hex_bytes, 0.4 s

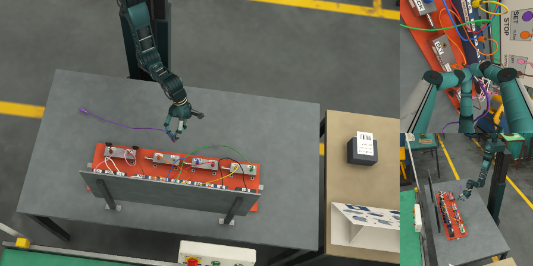R 1 1748 710, -17 66 -73, -73 -58 -35, 1, tips 0 0 148, 11 7 151, -12 7 151. Base. Camera 1927, 6 92 38, 100 -6 0

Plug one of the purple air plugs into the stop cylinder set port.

8126DAAFA7696334F9E37800800800800800800800800800800800800
